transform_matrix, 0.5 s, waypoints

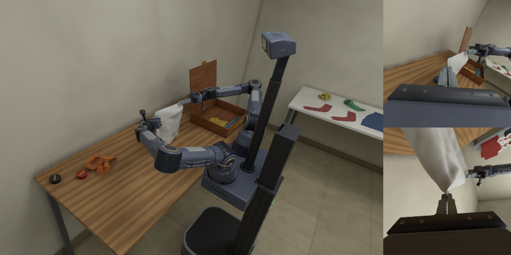R 525 -74 303, 43 89 -15, -85 45 28, 3. L 523 175 295, 44 -89 -15, -84 -46 28, 2. Base. Camera -258 1032 1006, 44 -71 -55, -81 -58 11
right matrix: -0.318 -0.846 0.428 0.525 -0.005 0.453 0.892 -0.074 -0.948 0.281 -0.148 0.303; gripper: 0.003
left matrix: 0.320 -0.840 0.437 0.523 -0.002 -0.462 -0.887 0.175 0.947 0.283 -0.150 0.295; gripper: 0.002
base: 0.000 0.000 0.000

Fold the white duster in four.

right matrix: -0.308 -0.866 0.394 0.525 -0.003 0.415 0.910 -0.073 -0.952 0.278 -0.131 0.302; gripper: 0.000
left matrix: 0.310 -0.860 0.406 0.524 -0.002 -0.427 -0.904 0.177 0.951 0.279 -0.134 0.295; gripper: 0.000
